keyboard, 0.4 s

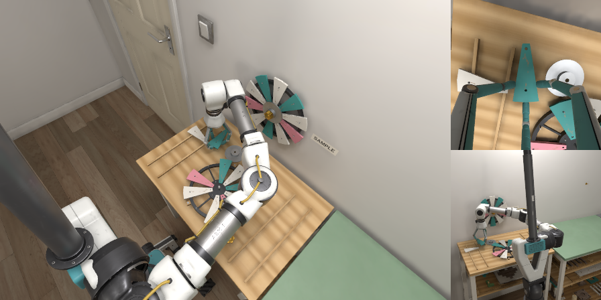R -39 829 601, 0 100 1, 44 1 -90, 46, tips 0 -29 199, 25 15 199, -25 15 199. Camera 867, 0 83 56, 100 -1 0

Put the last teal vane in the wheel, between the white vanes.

> a24 r4 s106 e5 x15
